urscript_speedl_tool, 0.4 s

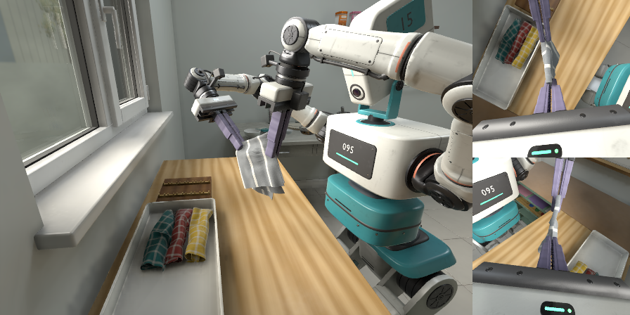R 7 208 676, 52 64 -57, -74 0 -68, 3. L 87 199 587, -16 97 18, 74 -1 67, 4. Base. Camera 485, -1 34 94, 100 1 0

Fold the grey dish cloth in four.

speedl(in_tool([0.030, -0.021, 0.012, -0.22, 0.33, 0.15]), a=5) # right
rq_move(253) # right
speedl(in_tool([-0.007, -0.009, -0.056, -0.03, -0.31, 0.26]), a=5) # left
rq_move(249) # left
set_base([0.000, 0.000, 0.000])
